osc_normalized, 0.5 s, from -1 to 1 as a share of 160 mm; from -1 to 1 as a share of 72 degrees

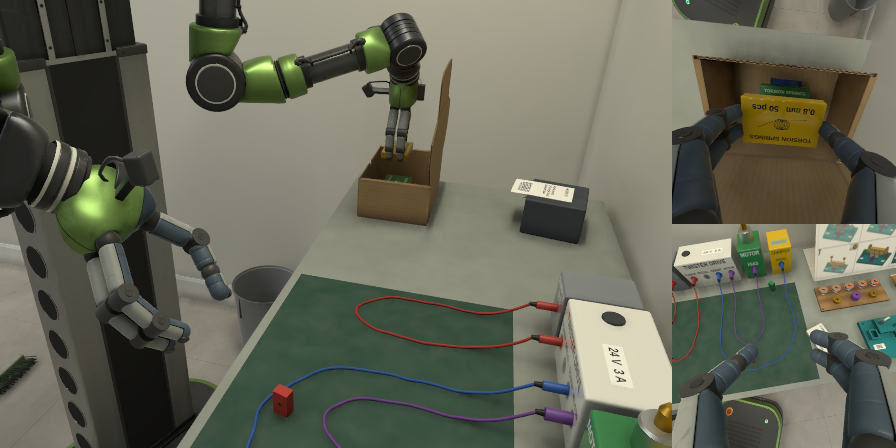R 463 -238 212, 68 18 -71, 26 -97 1, 56, tips 0 -37 145, 12 36 147, -12 36 147. L 256 492 127, 0 0 -100, -35 94 0, 79, tips 0 46 145, 12 -50 146, -12 -50 146. Base. Camera 800 -490 504, -52 72 -45, 81 59 2

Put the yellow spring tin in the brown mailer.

[0.000, 0.000, 0.000, 0.000, 0.000, 0.000, 0.09, 0.000, 0.000, 0.000, 0.000, 0.000, 0.000, 0.000, 0.000, 0.000, 0.000, 0.000, -0.383, 0.000, 0.000, 0.000, -0.02, 0.000, 0.000, 0.000, 0.000, 0.000, 0.000, 0.000, 0.000, 0.000, 0.000, 0.000, 0.000]
